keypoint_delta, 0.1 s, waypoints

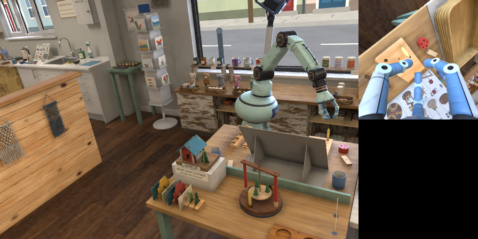R 744 810 1518, 14 89 -44, -13 -42 -90, 27, tips 0 -22 146, 19 11 146, -18 10 146. Base. Camera 987, -6 42 91, 99 14 0

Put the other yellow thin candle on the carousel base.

R503504482493508538493518525t500500500i500499500m499500500 B500500500
